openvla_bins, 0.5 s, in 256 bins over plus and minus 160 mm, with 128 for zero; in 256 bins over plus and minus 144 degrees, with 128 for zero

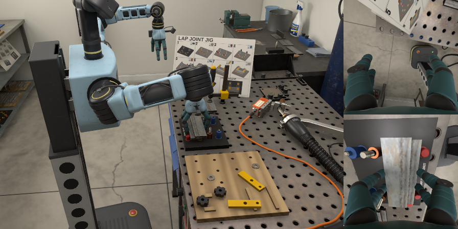R 105 48 1307, 7 85 53, -99 12 -5, 59, tips 19 -36 130, 19 39 131, -19 39 131, -19 -36 131. L -67 -320 1597, 1 85 53, 27 50 -82, 112, tips 19 66 131, 19 -66 131, -19 -66 131, -19 66 131. Base. Camera 777, -1 -85 -53

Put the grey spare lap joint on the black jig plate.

128 131 130 128 128 128 153 128 108 131 128 163 137 128 162 136 128 97 136 128 128 128 128 128 128 255 128 128 128 128 128 128 128 128 128 128 128 128 128 128 128
